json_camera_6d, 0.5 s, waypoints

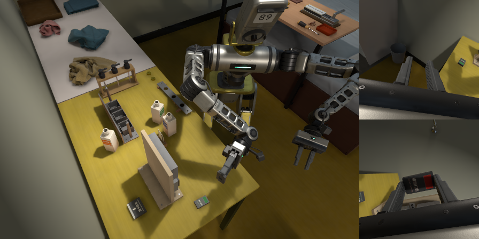R 154 200 828, -58 67 -47, -4 -60 -80, 57. L 463 171 875, -43 88 -21, -88 -37 29, 28. Base. Camera 995, 0 -62 -79
{"right": {"position": [0.154, 0.200, 0.828], "rotation": [0.815, 0.445, -0.373, -0.039, -0.599, -0.800], "gripper": 0.057}, "left": {"position": [0.463, 0.171, 0.875], "rotation": [-0.180, -0.313, -0.932, -0.883, -0.366, 0.294], "gripper": 0.028}, "base": [0.000, 0.000, 0.000]}

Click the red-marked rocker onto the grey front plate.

{"right": {"position": [0.156, 0.201, 0.828], "rotation": [0.814, 0.446, -0.373, -0.038, -0.599, -0.800], "gripper": 0.047}, "left": {"position": [0.465, 0.172, 0.875], "rotation": [-0.180, -0.313, -0.933, -0.883, -0.367, 0.293], "gripper": 0.028}, "base": [-0.020, 0.001, -0.092]}
